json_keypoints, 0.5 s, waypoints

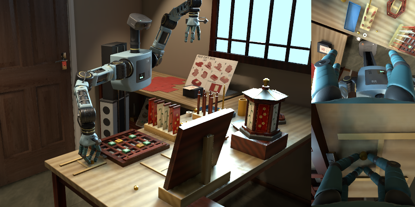R 221 -733 15, 1 0 -100, -33 -94 0, 16, tips 19 -16 132, 19 17 131, -19 8 131, -19 -9 131. L 396 114 503, 0 0 -100, 0 -100 0, 112, tips 19 66 131, 19 -66 131, -19 -66 131, -19 66 131. Base. Camera 1139 -1913 765, -42 86 -30, 90 44 2
{"right": {"points": [219.7, -732.6, 135.4, 226.6, -715.4, 15.5, 214.4, -749.7, 15.4], "thumb": [18.6, -15.5, 131.6], "index": [18.6, 17.1, 130.6], "middle": [-18.6, 7.7, 131.4], "ring": [-18.6, -8.6, 131.2]}, "left": {"points": [395.8, 113.5, 623.2, 395.5, 47.8, 503.2, 395.6, 179.5, 503.3], "thumb": [18.6, 66.1, 131.0], "index": [18.6, -66.1, 131.0], "middle": [-18.6, -66.1, 131.0], "ring": [-18.6, 66.1, 131.0]}, "base": [0.0, 0.0, 0.000]}

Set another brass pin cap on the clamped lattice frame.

{"right": {"points": [219.9, -732.5, 134.3, 224.0, -722.9, 14.3, 217.3, -741.8, 14.3], "thumb": [18.6, -4.6, 127.2], "index": [18.6, 3.2, 125.9], "middle": [-18.6, -7.3, 124.9], "ring": [-18.6, 5.8, 124.7]}, "left": {"points": [396.0, 113.2, 623.2, 395.7, 47.6, 503.1, 395.8, 179.3, 503.4]}, "base": [0.1, 0.0, 0.000]}
